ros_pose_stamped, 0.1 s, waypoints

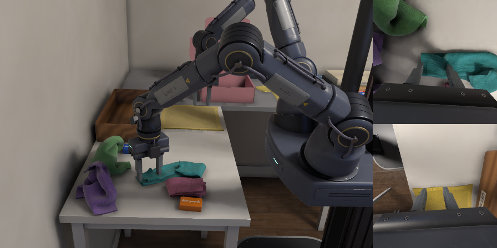R 399 -212 910, 0 0 -100, 100 -1 0, 36. L 568 91 793, 0 -1 -100, -87 -49 0, 52. Base. Camera 489 971 1371, -3 -91 -42, -100 2 3
right_pose: {position: {x: 0.3991, y: -0.2117, z: 0.9098}, orientation: {x: 0.711, y: 0.704, z: 0.001, w: 0.001}}
right_gripper: {position: 0.0360}
left_pose: {position: {x: 0.5682, y: 0.0912, z: 0.7933}, orientation: {x: 0.863, y: -0.505, z: 0.004, w: 0.002}}
left_gripper: {position: 0.0519}
base: {forward: 0.0000, left: 0.0000, turn_left: 0.000}

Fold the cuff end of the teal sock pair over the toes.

right_pose: {position: {x: 0.3996, y: -0.2124, z: 0.9104}, orientation: {x: 0.712, y: 0.702, z: 0.001, w: 0.003}}
left_pose: {position: {x: 0.5676, y: 0.0911, z: 0.7850}, orientation: {x: 0.860, y: -0.510, z: 0.001, w: 0.002}}
base: {forward: -0.0002, left: -0.0002, turn_left: 0.000}
